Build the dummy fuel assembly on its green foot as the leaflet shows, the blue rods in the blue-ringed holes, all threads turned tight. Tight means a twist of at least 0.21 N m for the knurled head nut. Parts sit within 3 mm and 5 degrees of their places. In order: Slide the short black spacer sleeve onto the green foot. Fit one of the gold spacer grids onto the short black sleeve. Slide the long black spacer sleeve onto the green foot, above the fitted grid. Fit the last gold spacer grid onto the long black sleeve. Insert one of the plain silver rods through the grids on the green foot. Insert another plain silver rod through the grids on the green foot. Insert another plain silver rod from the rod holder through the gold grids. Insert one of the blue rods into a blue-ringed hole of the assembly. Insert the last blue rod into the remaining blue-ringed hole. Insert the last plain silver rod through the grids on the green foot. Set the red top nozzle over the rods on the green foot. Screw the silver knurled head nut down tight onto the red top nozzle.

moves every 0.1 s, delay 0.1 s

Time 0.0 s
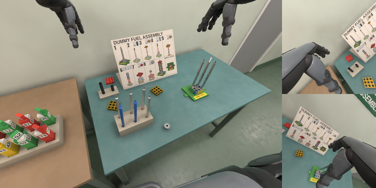C548 R560540359500600501475499597096t517487622i529606624m506607625r482607621e616542279 L442543360500600500526500403096t517513622i529394623m506393625r482393621e391523273 E485547

hold
E490500
E466500
E433500
E401500
E380500
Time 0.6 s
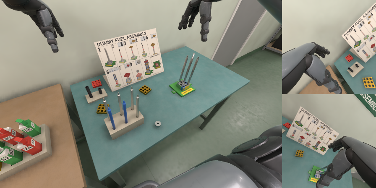C548 R530540370500600501454499589096t517487622i529606624m506607625r482607621e603542304 L414543344500600500547500412096t517513622i529394623m506393625r482393621e384523248 E472547

E374500
E384500
E410500
E446500
hold
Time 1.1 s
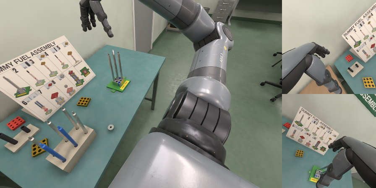C548 R451540366500600501414499550096t517487622i529606624m506607625r482607621e548542349 L367543283500600500587500450096t517513622i529394623m506393625r482393621e393523186 E440547

hold
hold
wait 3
B500500499
B499500495
B497500486
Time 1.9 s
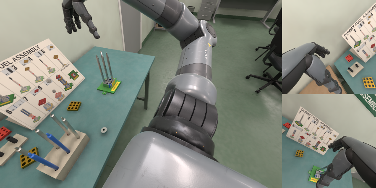C548 R447540365500600501412499548096t517487622i529606624m506607625r482607621e544542351 L366543279500600500588500453096t517513622i529394623m506393625r482393621e394523183 E438547

B494500475
L502499501 B492500464
R503499501 B490500455
R503500501 L502499501 B488501448
B486501442
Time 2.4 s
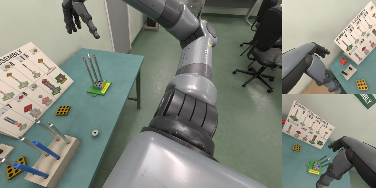C548 R448540365500600501412499548096t517487622i529606623m506607625r482607621e548543350 L366543279500600500588500453096t517513622i529394623m506393625r482393621e394523185 E438547

L501500500 B485501436
R501499499 L501499500 B484501430
B483501425
B482501421
R501499500 L501500500 B481502418
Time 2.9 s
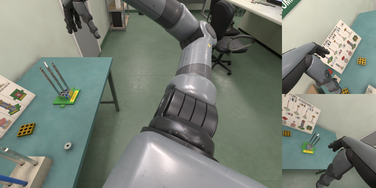C548 R448540365500600501412499548096t517487622i529606623m506607625r482607621e549543349 L366543279500600500588500453096t517513622i529394623m506393625r482393621e394523186 E438547

B481502416
B481502418
B481502421
B482502423
B483501427
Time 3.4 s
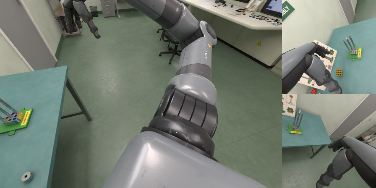C548 R448540365500600500412499548096t517487622i529606623m506607625r482607621e544543351 L366543279500600500588500453096t517513622i529394623m506393625r482393621e394523183 E438547

B484501431
B485501437
R499500499 L499500499 B486501441
B488501449
B490501458
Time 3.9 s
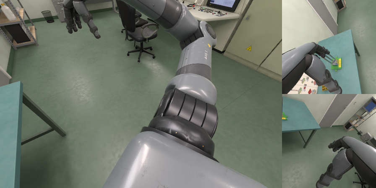C548 R448540365500600501412499548096t517487622i529606623m506607625r482607621e547543350 L366543279500600500588500453096t517513622i529394623m506393625r482393621e394523185 E438547

R499500499 L499500498 B493501468
R498500499 B495501477
B497501485
R498500499 L498501499
L499500499 B504501497
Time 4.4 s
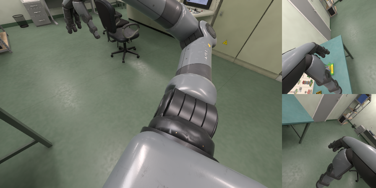C548 R448540365499600501412499548096t517487622i529606623m506607625r482607621e544543351 L366543279500600500588500453096t517513622i529394623m506393625r482393621e394523183 E438547

B511500495
B518500490
B525500485
B532500481
B538499477
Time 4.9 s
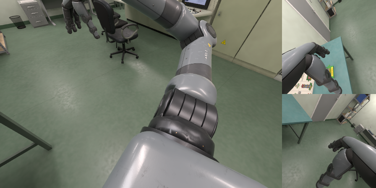C548 R447540365499600501412499548096t517487622i529606623m506607625r482607621e543542352 L366543279500600500588500453096t517513622i529394623m506393625r482393621e392523184 E438547

B544499474
L500501502 B550499472
B555498471
B559498468
B564498467
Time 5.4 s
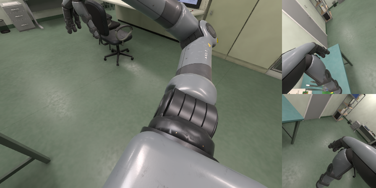C548 R447540365500600501412499548096t517487622i529606623m506607625r482607621e544542351 L366543279500600500588500453096t517513622i529394623m506393625r482393621e394523183 E438547

B567497467
R500500501 B570497465
B572497465
B572497466
B573497465
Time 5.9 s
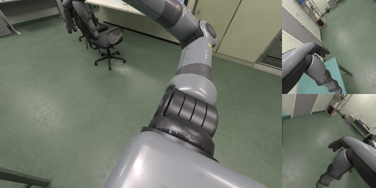C548 R448540365500600501412499548096t517487622i529606623m506607625r482607621e543543352 L366543279500600500588500453096t517513622i529394623m506393625r482393621e390523186 E438547

B572497466
B572497468
B570497468
B568497469
B564498471
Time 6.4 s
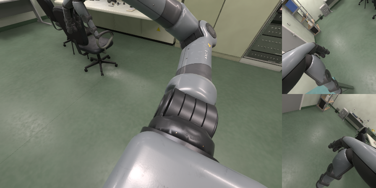C548 R448540365500600501412499548096t517487622i529606623m506607625r482607621e543543352 L366543279500600500588500453096t517513622i529394623m506393625r482393621e391523186 E438547

B561498473
B556498475
L501499499 B552498476
B546498480
L501499499 B540499483
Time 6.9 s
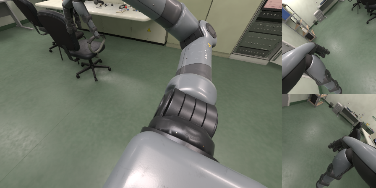C548 R448540365500600501412500548096t517487622i529606623m506607625r482607621e544542352 L366543279501600500588499453096t517513622i529394623m506393625r482393621e392523185 E438547

R501499498 B534499486
B527499489
B520499491
B513499495
hold
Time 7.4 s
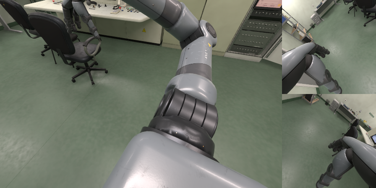C548 R447540365500600500412500548096t517487622i529606623m506607625r482607621e545542351 L366543279501600500588499453096t517513622i529394623m506393625r482393621e394523183 E438547

B501499500
B500499505
B501499512
B501499520
B501499527
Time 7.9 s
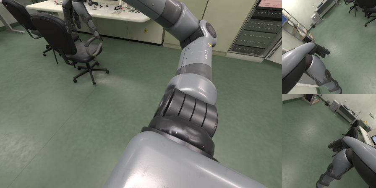C548 R447540365499600501412499548096t517487622i529606623m506607625r482607621e543542351 L366543279500600500588500453096t517513622i529394623m506393625r482393621e394523182 E438547

R498500499 L499500498 B502499533
B502499539
R500499499 B503499545
L499500499 B503499550
B503499556
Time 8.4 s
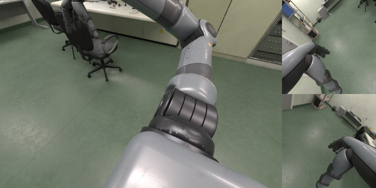C548 R447540365500600501412499548096t517487622i529606623m506607625r482607621e542542352 L366543278500600500588500453096t517513622i529394623m506393625r482393621e395523180 E438547

R499500499 B503499561
B504499565
B505499570
L500500499 B505499575
R499500500 B505499578
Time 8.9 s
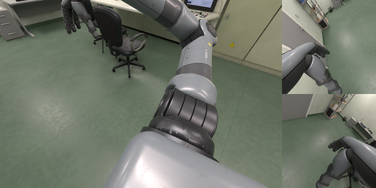C548 R447540364500600501412499548096t517487622i529606623m506607625r482607621e541542352 L366543278500600500588500453096t517513622i529394623m506393625r482393621e395523179 E438547

B505500581
B505500583
B505500586
B505500587
B506500589
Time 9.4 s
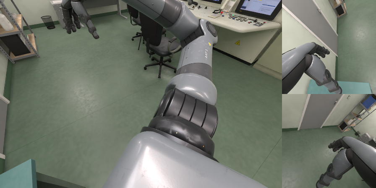C548 R447540364500600501412499548096t517487622i529606623m506607625r482607621e544541351 L366543278500600500588500453096t517513622i529394623m506393625r482393621e394523182 E438547

B506499589
B506499590
B506499589
B506499588
B506499587
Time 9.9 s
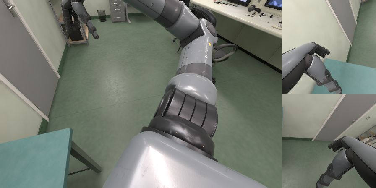C548 R447540364500600501412499548096t517487622i529606623m506607625r482607621e540541352 L366543278500600500588500453096t517513622i529394623m506393625r482393621e396523178 E438547

B505499585
B505499583
B505499581
B506499577
B506499573
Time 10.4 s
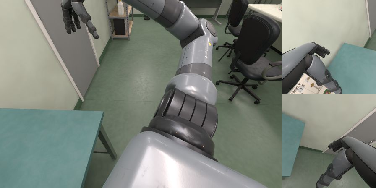C548 R447540364500600501412499548096t517487622i529606623m506607625r482607621e544541351 L366543278500600500588500453096t517513622i529394623m506393625r482393621e394523182 E438547

B505499569
B505499565
B505499559
L501500500 B504499553
R501500501 B504498549
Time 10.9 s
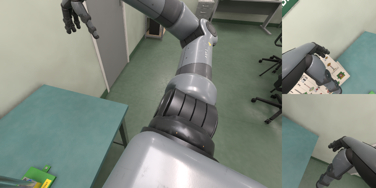C548 R447540364500600501412499548096t517487622i529606623m506607625r482607621e542541352 L366543278500600500588500453096t517513622i529394623m506393625r482393621e395523180 E438547

L501500501 B504498543
B503498536
B502498531
R501500500 L501499500 B502498523
R502500500 B502498516
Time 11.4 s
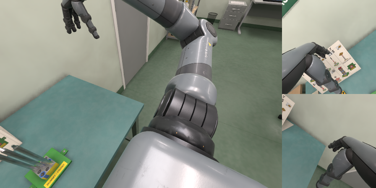C548 R447540365500600501412499548096t517487622i529606623m506607625r482607621e544542351 L366543278500600500588500453096t517513622i529394623m506393625r482393621e395523182 E438547

R502500501 L501500502 B502498510
hold
hold
hold
hold
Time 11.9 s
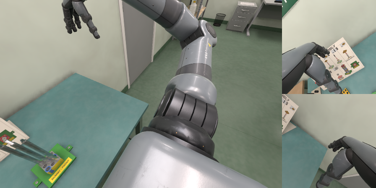C548 R447540365500600501412499548096t517487622i529606623m506607625r482607621e545542351 L366543279500600500588500453096t517513622i529394623m506393625r482393621e394523182 E438547

B500500500 E505500
E522500
E550500
E582500
E612500
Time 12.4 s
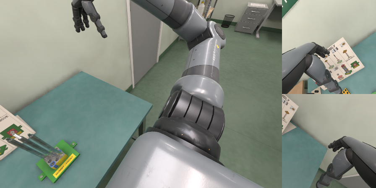C548 R458540368500600501416499554096t517487622i529606623m506607625r482607621e554542347 L370543289500600500584500446096t517513622i529394623m506393625r482393621e391523191 E443547

E635500
E651500
E659500
E656500
E644500
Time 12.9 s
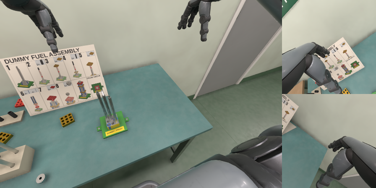C548 R567540356500600501480499598096t517487622i529606623m506607625r482607621e619542272 L449543363500600500521500402096t517513622i529394623m506393625r482393621e393523279 E488547

E624500
E596500
E563500
hold
hold
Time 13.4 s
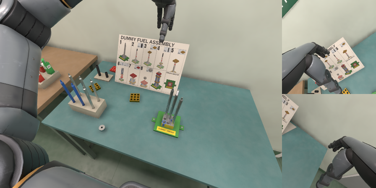C548 R622540299501600500536499593096t517487622i529606623m506607625r482607621e622542201 L526543368500600500465500406096t517513622i529394623m506393625r482393621e435523328 E521547

hold
hold
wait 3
Lm500502500
Lm500519499r501511502
Lm500544486r504542495
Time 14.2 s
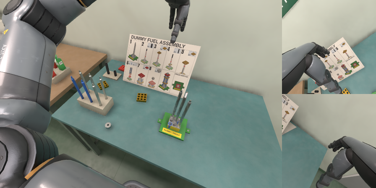C548 R624540295501600500538499592096t517487622i529606623m506607625r482607621e621542197 L530543367500600500462500407096t517513622i529394623m506398625r482395622e438523329 E522547

Li500501500m500555464r505563468
Lm500542457r504552450
Lm500519469r501525456
Lr500505478
Lm500502494r500501493
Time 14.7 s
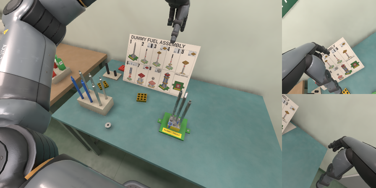C548 R624540295501600500538499592096t517487622i529606623m506607625r482607621e621542197 L530543367500600500462500407070t517513622i529395624m506456580r487461572e438523329 E522547

Li500501501m500500495r500499495
R490497506501498503500 L494506505501496497500t500494502i499511502
R476492516502495507500 L484516514502489493500t500489502i498517502
R469489521503494509500 L478520519503487492500t500488501i499514500
R469489520503494509500 L479519518503488492500t500488500i499509499
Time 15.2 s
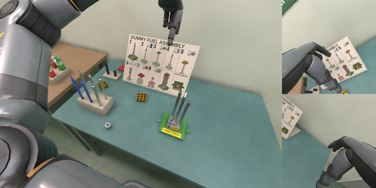C548 R616537301492600503533500594096t517487622i529606623m506607625r482607621e619534198 L525548372507600503474505404053t517503624i527411625m506456575r487460567e431526329 E522547

R474491517503495509500e477447490 L483517515502489493500t500490500i500503500
R476490517503495509500e465435490 L483518515502488493500t500496500
R470488521504494510500e466444501 L479520518503486492500t500491501i499512500m500500499r500500498
R472491520503495509500e480467509 L476523521504484490500t500498500i500502500m500501500r500500499
R485496512e493489505 L475525523504484490500t500498500i500501500m500501500
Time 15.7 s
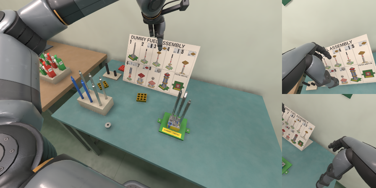C548 R601532311476597505523500597096t517487622i529606623m506607625r482607621e606508197 L515559382521597512500512401036t517491624i527420625m506456574r487460566e421531326 E522547

R497500504501499501500e499499501 L477525522503484490500m500500501r500500501
Re500501499 L479524520503484490500t500499500
R501499498 L478523519504484491500t500491500i499512499m500500499r500500499
L475524519504484491500t500500499i500500499m500500499r500500501
L474524518503484490500t500494499i500505499r500500499
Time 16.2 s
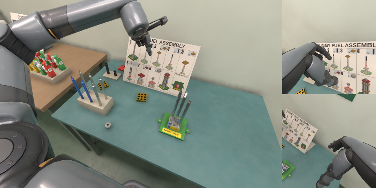C548 R600532312475597506522500598096t517487622i529606623m506607625r482607621e605507198 L503572394533591526531515406030t517487624i526424625m506456574r487460566e413536323 E522547

L474524517503484490500t500503500i501493500m500500501r500500501
L474524515504484490500
L474524513504484490500
L473524512503484491500t500502500
L472524511503484491500
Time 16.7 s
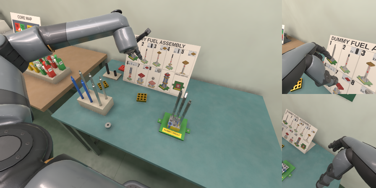C548 R600532312475597506522500598096t517487622i529606623m506607625r482607621e605507197 L489585402539582542560512421036t517490624i527417625m506456575r487460567e407540320 E522547

L471525510504484490500
L471525508504484490500
L470524507503484490500
L470524507503483490500
L470524508504483490500
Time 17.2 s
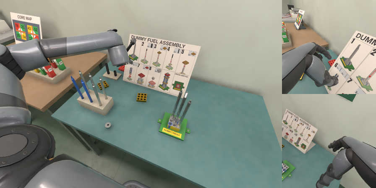C548 R600532312475597506522500598096t517487622i529606623m506607625r482607621e605507197 L473598408538571559582503443037t517490624i527417625m506456575r487460567e404545317 E522547

L470525508504484491500
L470525507503484491500
R500500500 L471524507503484490500
L471525507503484490500
L471526508503484490500
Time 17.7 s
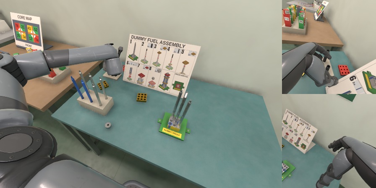C548 R600532312475597506522500598096t517487622i529606623m506607625r482607621e605507197 L456611412530561573595489470037t517490624i527417625m506456575r487460567e403551317 E522547

L478529510503487492500
L488532514502492495500
L496525511501496498500
L499512505
L500502500500499500500
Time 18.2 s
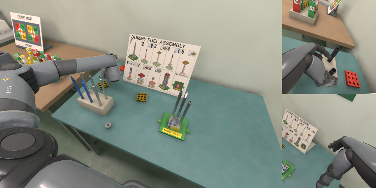C548 R600532312475597506522500598096t517487622i529606623m506607625r482607621e605507197 L450624417525556579597482483037t517490624i527417625m506456575r487460567e406559319 E522547

L500499499
hold
hold
L502507504t500497500i500504500
L503514508t500491500i499509500e510507506
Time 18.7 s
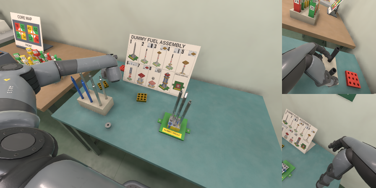C548 R600532312475597506522500598096t517487622i529606623m506607625r482607621e605507197 L450624418524556579597482483036t517490624i527417625m506456575r487460567e407559319 E522547

L503516508t500489500i499512500e510506506
L503514507t500490500i499512500
L502510505t500491500i499512500
L500513501t500491500i499512500
L499505504t500490500i499511500
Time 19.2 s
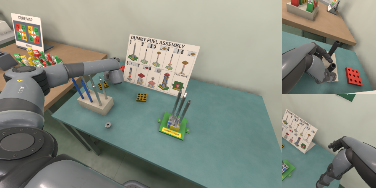C548 R600532312475597506522500598096t517487622i529606623m506607625r482607621e605507198 L451631422524556579597482483013t517475624i525436625m506456575r487460567e411563322 E522547

Lt500489500i500506500
Lt500499499i500503499
Lt500495498i499508497m500500498r500500498
Lt502490496i499515494m500500497r500500497
L500498501t502485495i499515494
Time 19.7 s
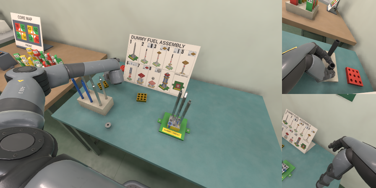C548 R600532312475597506522500598096t517487622i529606623m506607625r482607621e605507198 L451631422524556579597482483004t516470623i524443624m506456574r487460565e411563322 E522547

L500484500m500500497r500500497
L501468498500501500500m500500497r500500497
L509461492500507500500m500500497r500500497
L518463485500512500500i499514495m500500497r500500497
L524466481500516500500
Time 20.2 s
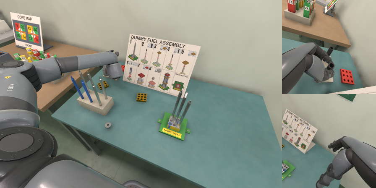C548 R600532312475597506522500598096t517487622i529606623m506607625r482607621e605507197 L454618419530556577596482477002t515469623i524443624m506456570r487460561e408557320 E522547

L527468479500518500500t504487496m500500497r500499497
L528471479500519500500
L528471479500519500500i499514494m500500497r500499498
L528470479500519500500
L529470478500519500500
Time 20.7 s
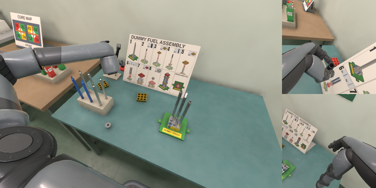C548 R600532312475597506522500598096t517487622i529606623m506607625r482607621e605507197 L471600406555556562581482444002t515469623i524443624m506456565r487459558e398544312 E522547

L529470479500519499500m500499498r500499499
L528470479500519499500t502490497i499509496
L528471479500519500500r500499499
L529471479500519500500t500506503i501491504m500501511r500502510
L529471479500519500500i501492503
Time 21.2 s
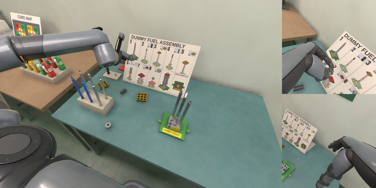C548 R600532312475597506522500598096t517487622i529606623m506607625r482607621e605507197 L487584394573556539557482420000t517462621i524450622m506456565r487458558e395537307 E522547

L529473478500519500500t500498500i500500501m500500508r500501507
L527476476500519500500t499499501i500497501m500499503r500500503
L524481478500516499500t500496499i500502499r500500501
L513490487500509499500t500501501i500496501
hold
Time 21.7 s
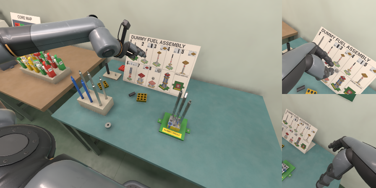C548 R600532312475597506522500598096t517487622i529606623m506607625r482607621e605507198 L500573383581556517532482407000t517463623i524446624m506456575r487460567e394534306 E522547

hold
hold
L500499500
hold
hold
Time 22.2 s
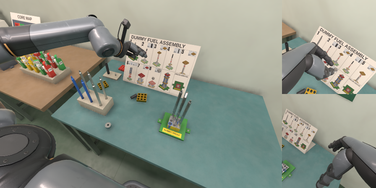C548 R600532312475597506522500598096t517487622i529606623m506607625r482607621e605507197 L500573382581556517532482407000t517464624i524443625m506456575r487460567e394534305 E522547

hold
L498508498497499507500t500502500i500498500
L495516497493497513500t500508500i501492500
L495518497491497516500t500511500i501489500
L495518497491497516500
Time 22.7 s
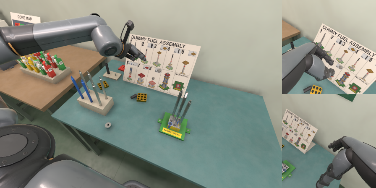C548 R600532312475597506522500598096t517487622i529606623m506607625r482607621e605507197 L498578381571569514537479410008t517471624i525436625m506456575r487460567e396535309 E522547

L495518496492497516500
L495518496492497516500
L495518497491497517500
L495518497491497517500
L495519497492497516500
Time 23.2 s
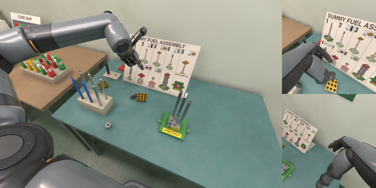C548 R600532312475597506522500598096t517487622i529606623m506607625r482607621e605507197 L495589379547588504549478415015t517475624i525432625m506456575r487460567e404538317 E522547

L495519497492496516500
L495519497492496516500
L496519497491497516500
L496519497491497516500
L495520497492497516500
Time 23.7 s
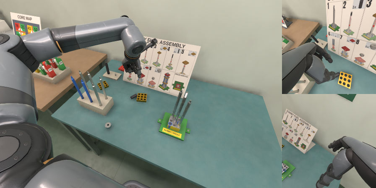C548 R600532312475597506522500598096t517487622i529606623m506607625r482607621e605507197 L491600377519598491560481422015t517476624i525432625m506456575r487460567e416542325 E522547

L495520497492497516500
L495520497491497516500
L496520498492497516500
L496521498492497516500
L495521497491497516500e531504510
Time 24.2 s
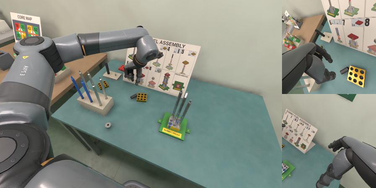C548 R600532312475597506522500598096t517487622i529606623m506607625r482607621e605507197 L487611375491597476569489428015t517476624i525432625m506456575r487460567e429546331 E522547

L495521497492497516500e533500509
L495524497492497516500e534501507
Re500500499 L496528497492497515500e535503505
L497531498495498510500e528507503
L498530499498499505500e518509502
